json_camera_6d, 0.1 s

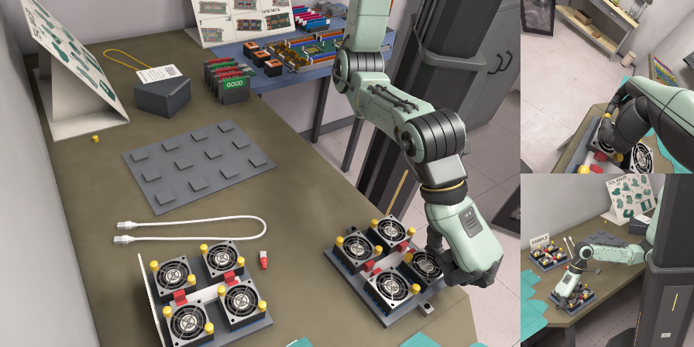R 333 172 638, -3 69 73, 54 62 -57, 1, tips 24 41 128, 25 69 131, 8 54 76, -13 52 68. Base. Camera 594, 5 -72 -69
{"arm": {"position": [0.333, 0.172, 0.638], "rotation": [0.842, -0.375, 0.387, 0.538, 0.623, -0.568], "gripper": 0.001, "thumb": [0.024, 0.041, 0.128], "index": [0.025, 0.069, 0.131], "middle": [0.008, 0.054, 0.076], "ring": [-0.013, 0.052, 0.068]}, "base": [0.000, 0.000, 0.000]}

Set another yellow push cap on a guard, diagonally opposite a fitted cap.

{"arm": {"position": [0.333, 0.172, 0.638], "rotation": [0.842, -0.375, 0.387, 0.538, 0.623, -0.568], "gripper": 0.000, "thumb": [0.023, 0.042, 0.128], "index": [0.025, 0.069, 0.131], "middle": [0.008, 0.053, 0.077], "ring": [-0.013, 0.052, 0.068]}, "base": [0.000, 0.000, 0.000]}
